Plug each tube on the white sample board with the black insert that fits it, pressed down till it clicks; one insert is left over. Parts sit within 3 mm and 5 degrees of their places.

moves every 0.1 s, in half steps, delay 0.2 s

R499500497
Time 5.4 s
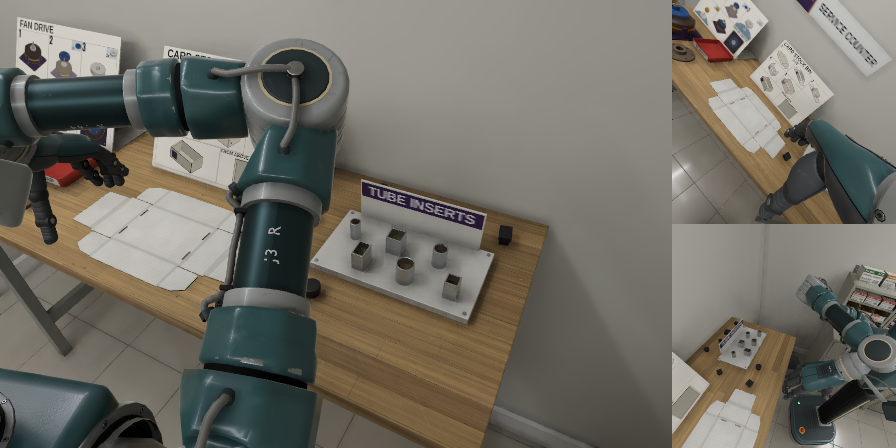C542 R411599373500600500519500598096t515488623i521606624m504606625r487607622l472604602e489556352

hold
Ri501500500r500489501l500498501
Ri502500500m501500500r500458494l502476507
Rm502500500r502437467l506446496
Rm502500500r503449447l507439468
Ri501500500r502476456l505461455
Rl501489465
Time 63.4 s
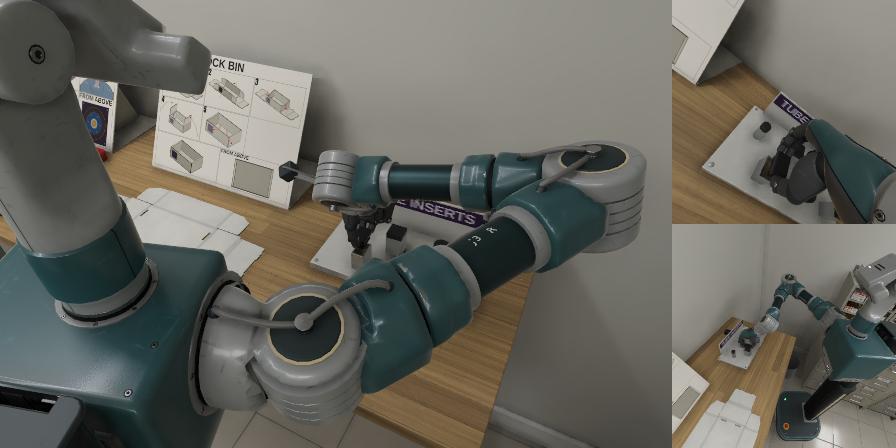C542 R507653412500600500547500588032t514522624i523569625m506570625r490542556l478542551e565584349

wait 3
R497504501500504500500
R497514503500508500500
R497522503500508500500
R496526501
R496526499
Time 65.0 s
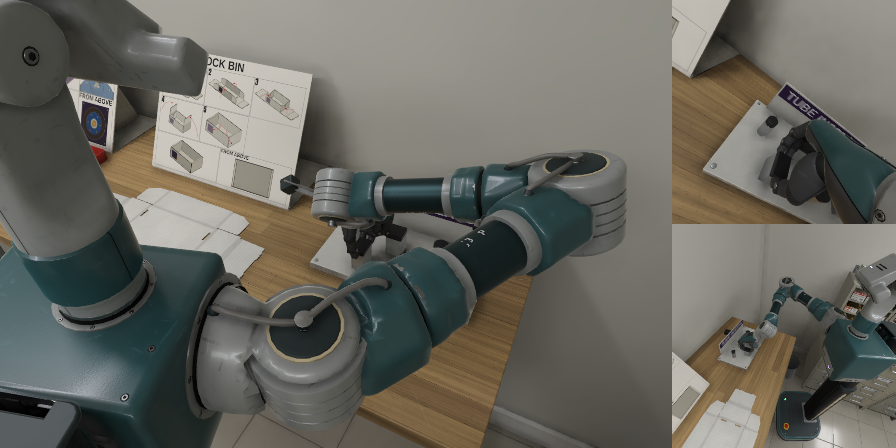C542 R507661413499600501551500586032t514521624i523568625m506569624r490543556l478542551e564588353

hold
hold
R499520497
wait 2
R498496499
R498492499
R498494499
hold
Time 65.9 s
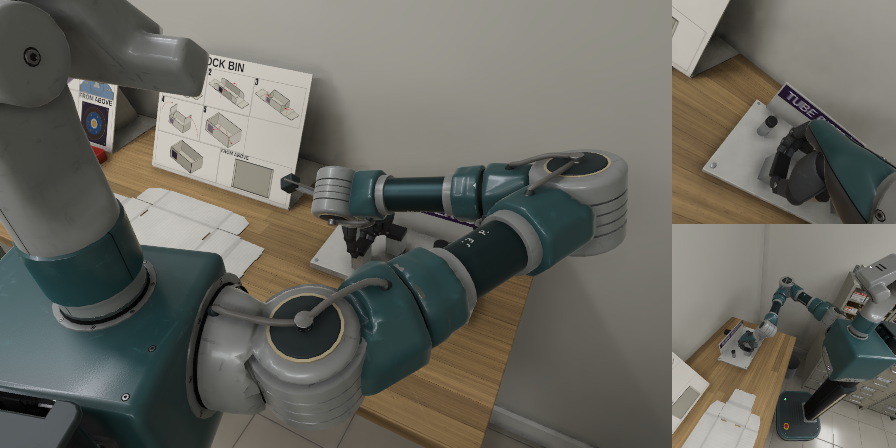C542 R507661413499600499551501586032t514521624i523568625m506569625r490543555l478542551e564587352

hold
R496494499t502523494i499490497m500490496
R496490499t501508499i500497499m500496499
R496480499t500499500i500501500m500501500
R497464497t500499500i500501500m500501500
R498440495t500499500i500502500m500502500
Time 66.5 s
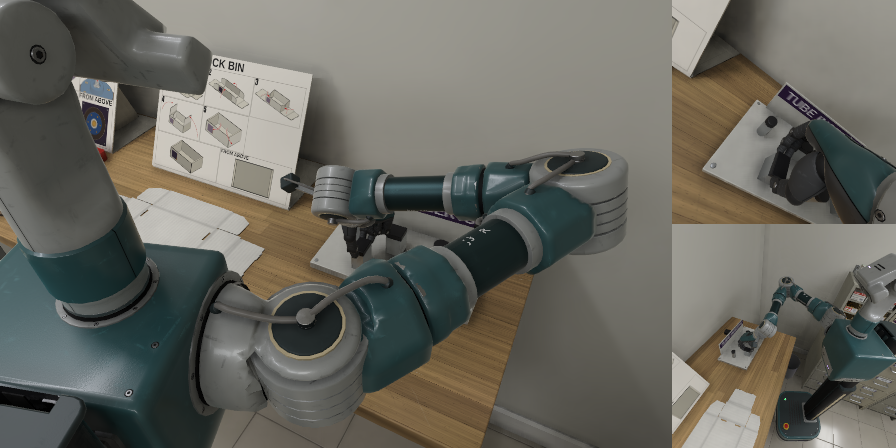C542 R507660413499600499551501586034t514520624i523569625m506570625r490543555l478542551e564587352

R498424489t500495500i500506500m500506500r500499502l500499501
R494408475t501490500i500512500m500512500r500498506l501497503
R491404459501500498500t501489500i500513500m500513500r500499504l501498506
R489416445r500499507l501499504e509460467
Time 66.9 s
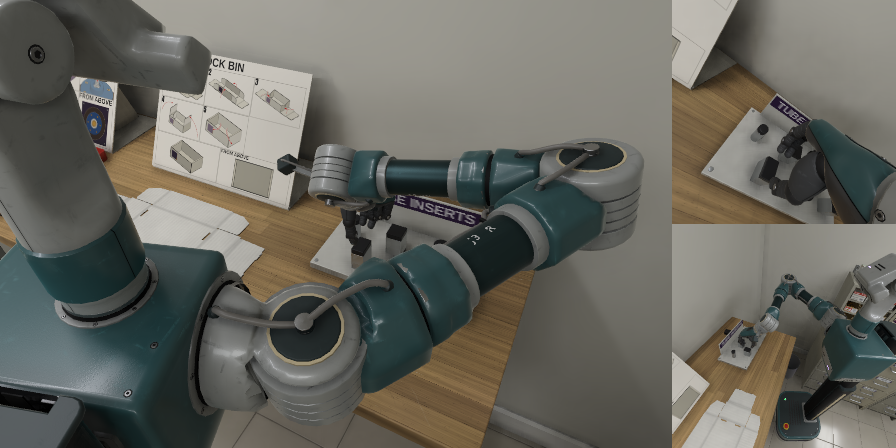C542 R507646412499600500551500586041t514518624i523573625m506574625r490542557l478542551e565580348

R487434440t500497500i501505500l500500502
R489456452r500499505l500500502
R492474470r500500502
R496490486
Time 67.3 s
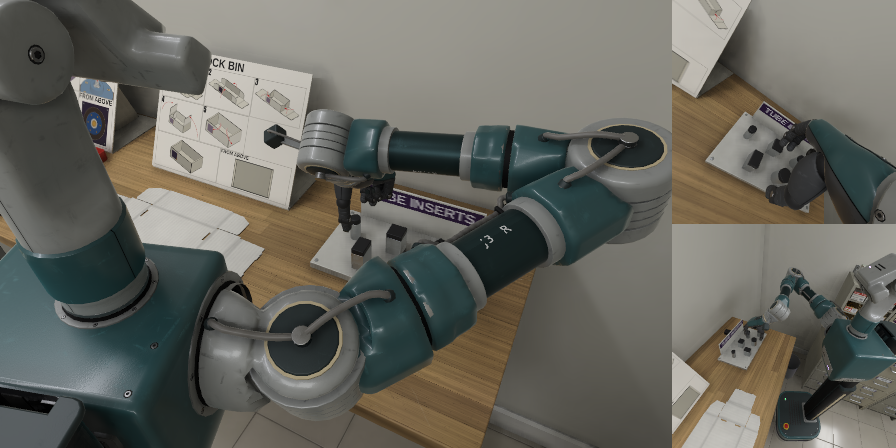C542 R505629401500600501551499586061t515509624i524585625m506585625r490540564l478540556e567573342

R498496495r500500501l500500502
hold
hold
R496500499
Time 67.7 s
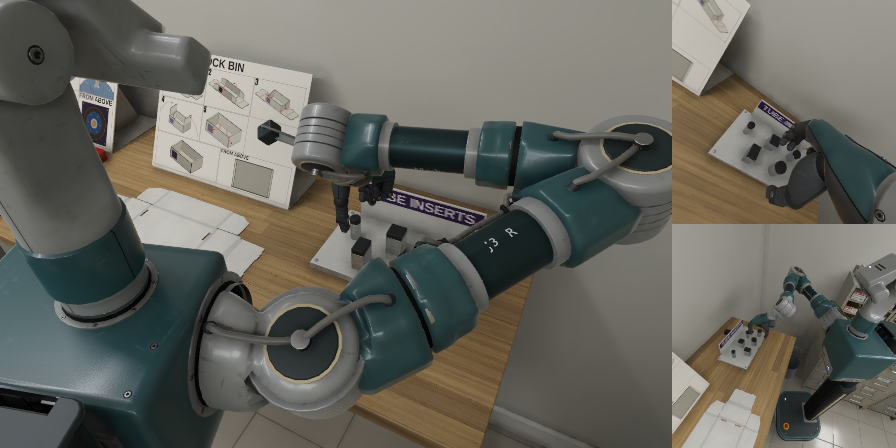C542 R504627398500600500551500586061t515509624i524585625m506585625r490540566l478540558e567573342

Rl501499501
hold
hold
hold
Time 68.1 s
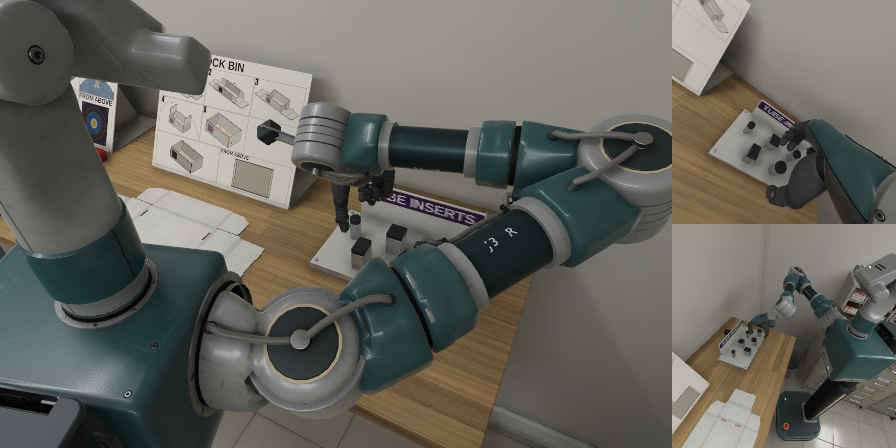C542 R504627399500600500551500586061t515509624i524585625m506585625r490540566l479539560e567573342

hold
hold
hold
hold
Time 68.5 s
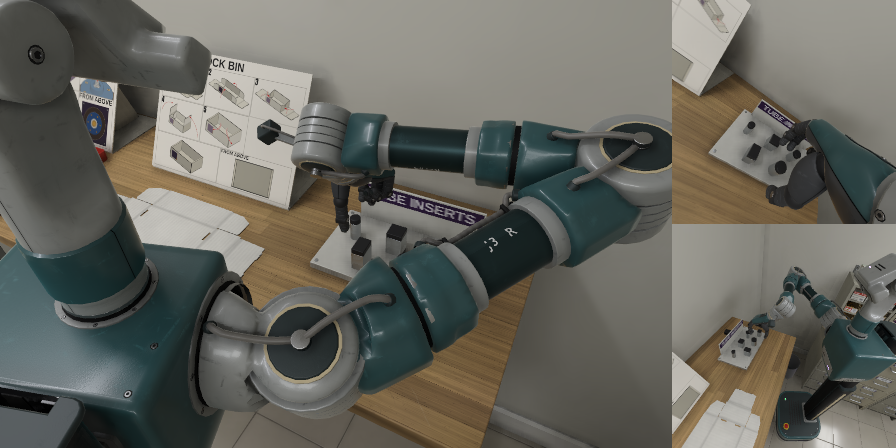C542 R504627399500600500551500586061t515509624i524585625m506585625r490540566l479539560e567573342

done
